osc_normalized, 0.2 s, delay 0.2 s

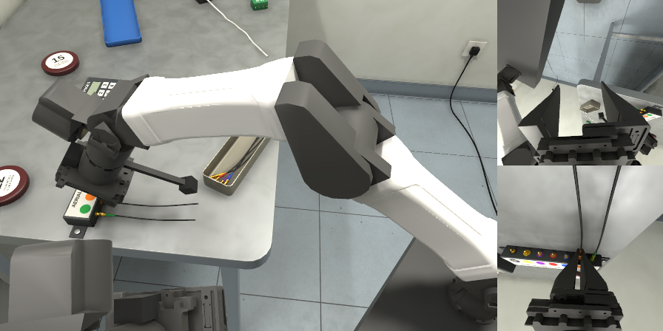R 588 -69 16, 43 27 -86, -56 82 -2, 5. L 273 23 119, -1 -54 -84, 74 56 -37, 75. Camera 201 34 559, 39 -46 -80, -76 -65 1

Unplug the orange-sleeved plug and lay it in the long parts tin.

[-0.193, -0.127, -0.001, -0.095, 0.202, -0.021, 1.00, 0.000, 0.000, 0.000, 0.000, 0.000, 0.000, -1.00]
